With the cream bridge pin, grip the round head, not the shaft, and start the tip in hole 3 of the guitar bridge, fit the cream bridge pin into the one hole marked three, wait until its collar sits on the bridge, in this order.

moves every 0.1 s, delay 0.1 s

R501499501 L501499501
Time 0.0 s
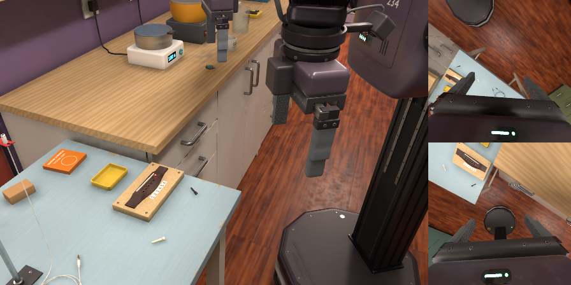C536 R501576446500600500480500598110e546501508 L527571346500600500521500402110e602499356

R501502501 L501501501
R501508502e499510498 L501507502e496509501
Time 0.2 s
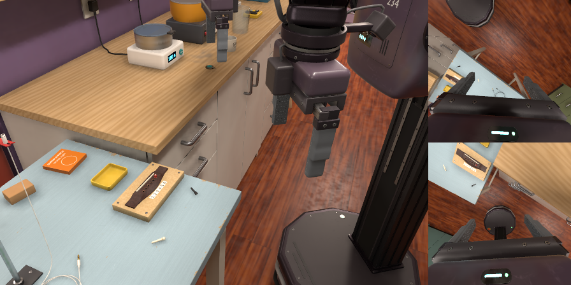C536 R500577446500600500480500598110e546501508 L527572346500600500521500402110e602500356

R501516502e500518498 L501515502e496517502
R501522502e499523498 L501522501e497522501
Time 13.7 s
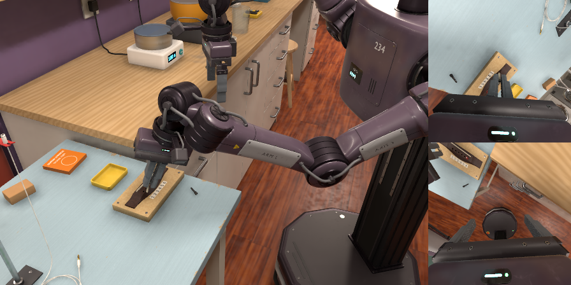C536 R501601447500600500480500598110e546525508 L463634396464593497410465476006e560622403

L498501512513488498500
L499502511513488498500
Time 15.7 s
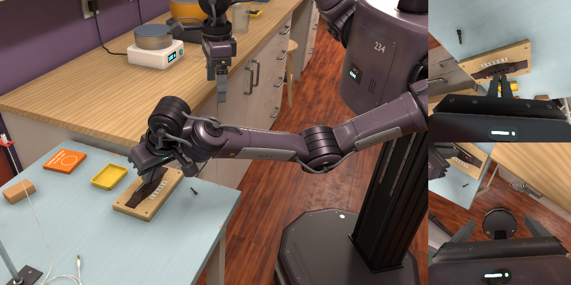C536 R501601447500600500480500598110e546525508 L461638405468591526427494432006e560620411

hold
L501500500
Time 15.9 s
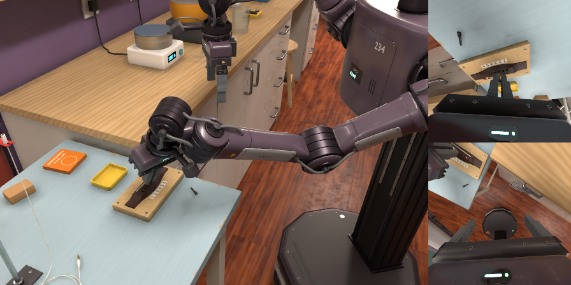C536 R501601447500600500480500598110e546525508 L461638405468591526427494432006e560620411

hold
L501500500
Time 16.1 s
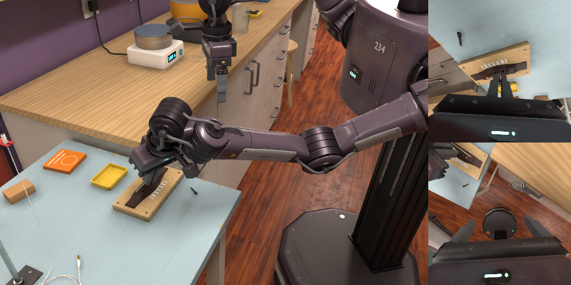C536 R501601447500600500480500598110e546525508 L461638405468591526427494432006e560620411

L502501500
L502503501
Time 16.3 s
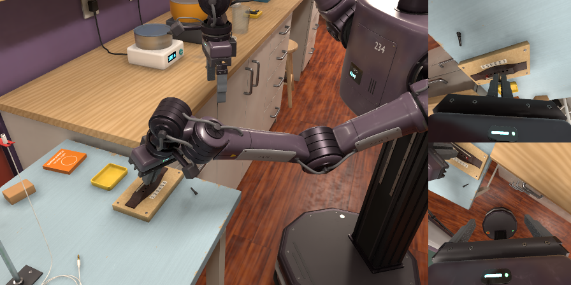C536 R501601447500600500480500598110e546525508 L461638405468591526427494432006e560620411

L501503501
L501504500
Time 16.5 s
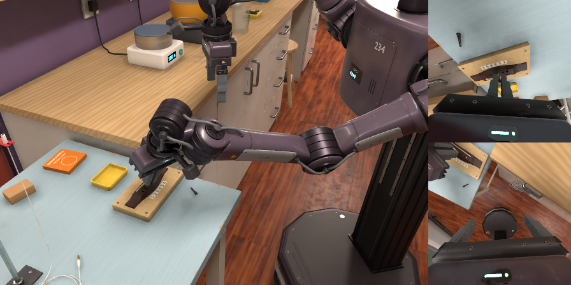C536 R501601447500600500480500598110e546525508 L462639405468591526427494432006e560621411

L501503500
L501502500
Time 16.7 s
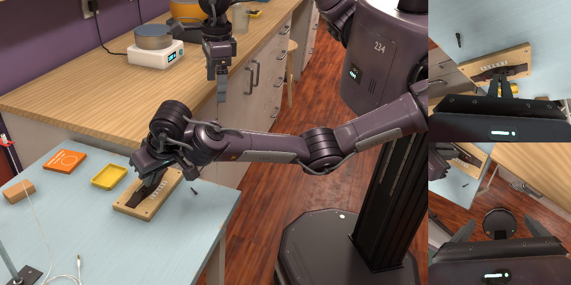C536 R501601447500600500480500598110e546525508 L461640405468591526427494432006e560621411

hold
hold
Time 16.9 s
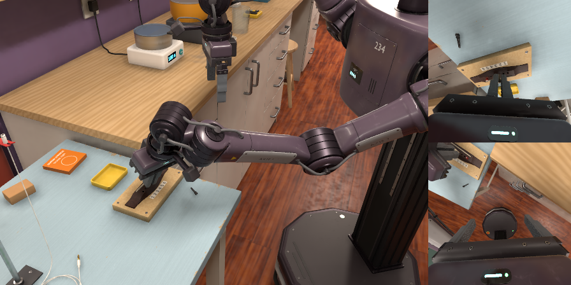C536 R501601447500600500480500598110e546525508 L461640405468591526427494432006e560621411

hold
L501501500495500494500
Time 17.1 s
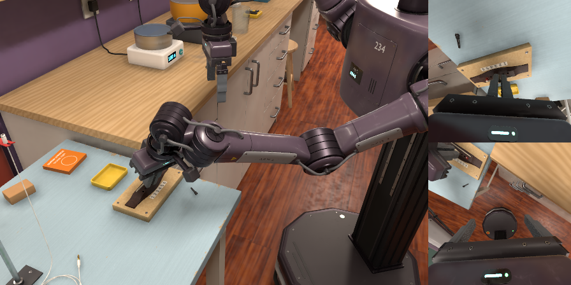C536 R501601447500600500480500598110e546526508 L461641405468591526427494432006e560621411

L501501500490501488500
L502502500488501485500
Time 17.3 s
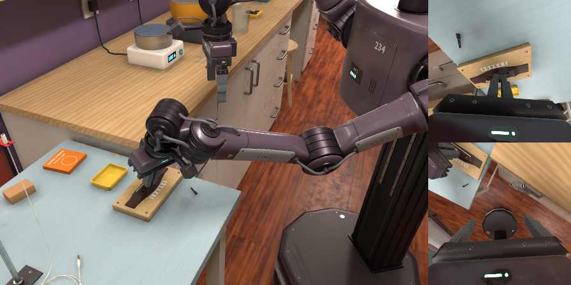C536 R501601447500600500480500598110e546526508 L461641405476595519426495433006e558618408

L503502499488500485500
L503502499488500486500
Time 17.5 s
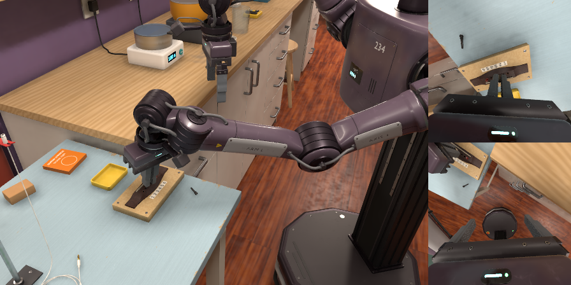C536 R501601447500600500480500598110e546525508 L461641405487599510426497433006e554612405

L503502499489501487500
L503503499493500492500
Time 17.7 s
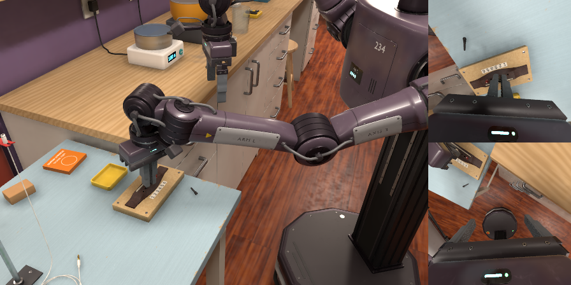C536 R501601447500600500480500598110e546526508 L461641405495600504425499434006e553608404

L503504500
L502505500
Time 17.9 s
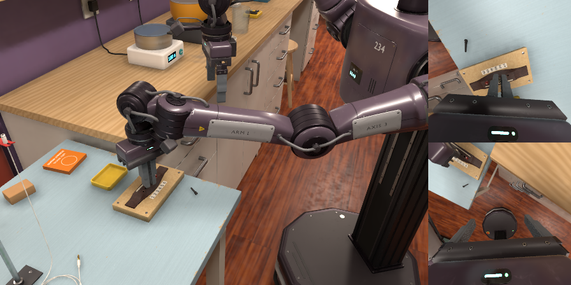C536 R501601447500600500480500598110e546526508 L462642405500600500426500433005e551603403

L502506500
L502506500
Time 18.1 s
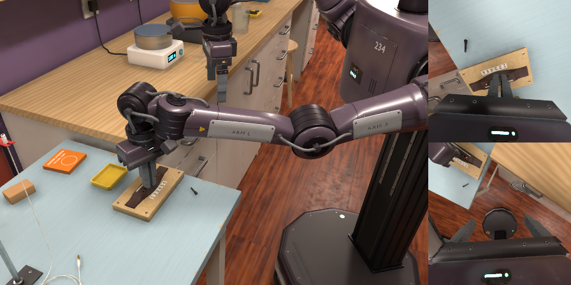C536 R501601447500600500480500598110e546525508 L462642405499600500425500433005e551603403

L502507500500500499500
L502509500
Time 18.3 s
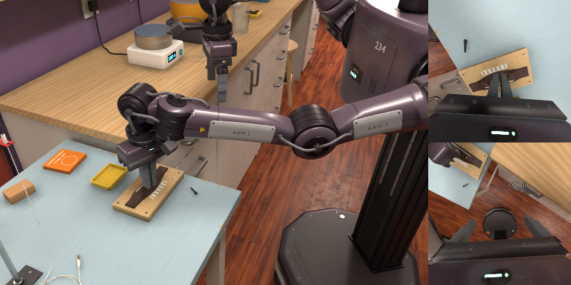C536 R501601447500600500480500598110e546526508 L462642405500600500425500433005e550602403

L502509500
hold
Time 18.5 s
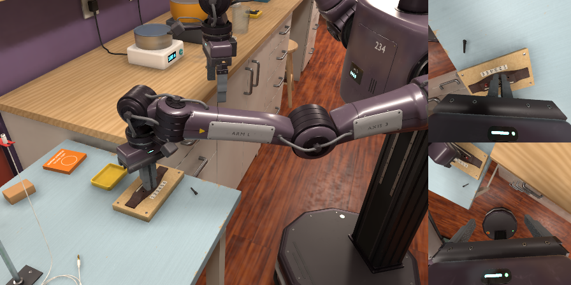C536 R501601447500600500480500598110e546526508 L462643405500600500425500433005e551602403

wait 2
L502502501
L502500501500500500510
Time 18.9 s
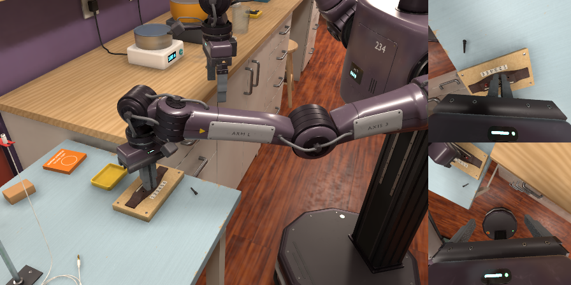C536 R501601447500600500480500598110e546526508 L462643405500600500426500433005e551603403

L502499501500500500509
hold
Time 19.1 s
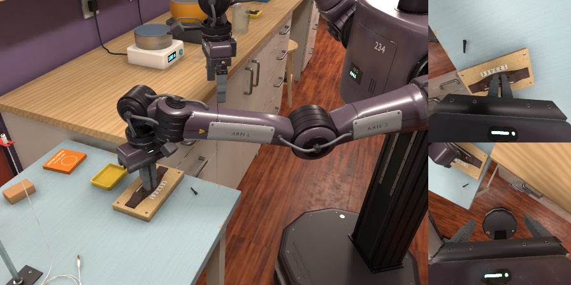C536 R500601447500600500480500598110e546526508 L462643405500600500426500433005e551603403

hold
hold
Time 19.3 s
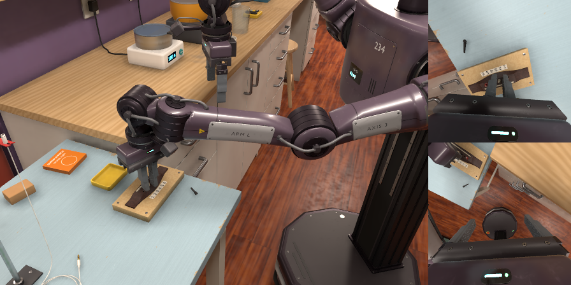C536 R501601447500600500480500598110e546526508 L462643405500600500426500433015e551603403

hold
L502497501
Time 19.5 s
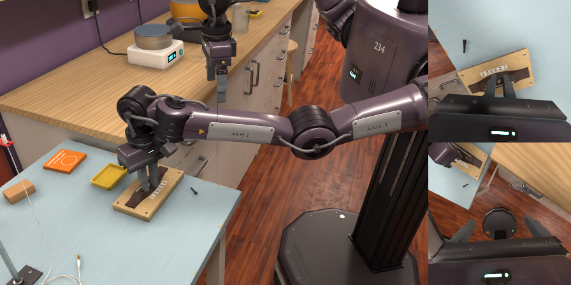C536 R500601447500600500480500598110e546525508 L462644405500600500426500433014e551603403

L502493500
L502487500500500500531
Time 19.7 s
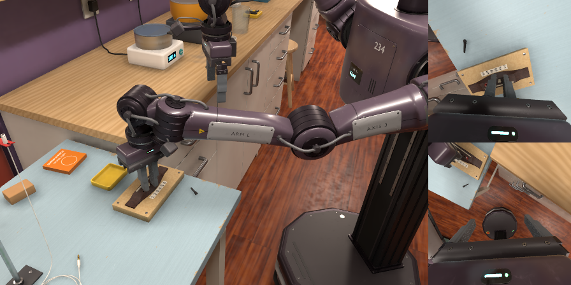C536 R501601447500600500480500598110e546525508 L462643405500600500426500433014e551603403

L502478501
L502470501500500501540e496488502
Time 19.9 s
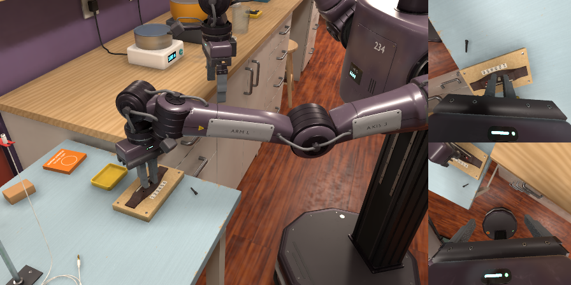C536 R501601447500600500480500598110e546525508 L462638405500600500426500433014e550601403

L502468500500500500540e497488502
L502469500500500500540e496484500
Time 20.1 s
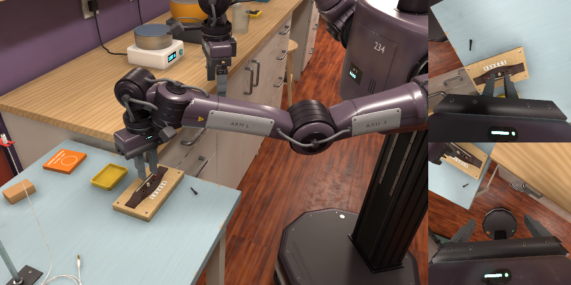C536 R501601447500600500480500598110e546525508 L462633405500600500426500433027e550600404

L502475500500500500540
R501500500 L502484500500500500532
